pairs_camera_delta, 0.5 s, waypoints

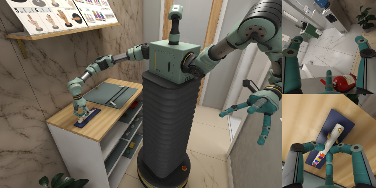R -432 160 1089, 8 88 47, -92 -11 38, 13, tips 0 -20 133, 9 7 130, -10 8 131. L 355 97 498, -78 60 -19, -37 -19 91, 142, tips 0 82 147, 71 -41 147, -71 -41 147. Base. Camera 732, -1 -86 -51

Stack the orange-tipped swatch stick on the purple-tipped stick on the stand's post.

R: position x=+0 y=+0 z=+0 rotation rx=-0.1 ry=-0.5 rz=-0.2 grip=+18 thumb thumb_x=+0 thumb_y=-4 thumb_z=+0 index index_x=+12 index_y=+4 index_z=+2 middle middle_x=-10 middle_y=+4 middle_z=+2 | L: position x=+0 y=-1 z=+0 | base forward=+0 left=+0 turn_left=+0.1
